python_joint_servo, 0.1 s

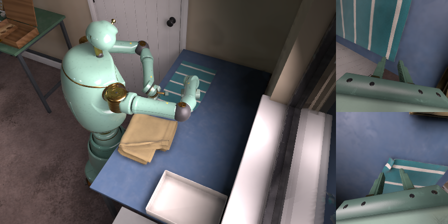R joints 99 45 -104 99 -116 81 -29, 518 -214 91, 8 10 -99, -87 50 -2, 41. L joints 91 -14 -107 96 111 -125 105, 365 -70 69, 37 28 -89, -70 -55 -46, 33. Torso joints 298. Base. Camera -107 -1120 1338, 29 56 -77, 89 -46 0
right.servo_j([1.725, 0.793, -1.818, 1.736, -2.026, 1.422, -0.509])
right.gripper.move(0.041)
left.servo_j([1.583, -0.240, -1.860, 1.679, 1.932, -2.188, 1.831])
left.gripper.move(0.033)
torso.move(0.298)
base.move(0.000, 0.000, 0.000)

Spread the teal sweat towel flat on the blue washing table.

right.servo_j([1.756, 0.772, -1.835, 1.710, -1.997, 1.454, -0.659])
left.servo_j([1.585, -0.204, -1.818, 1.699, 1.937, -2.172, 1.795])
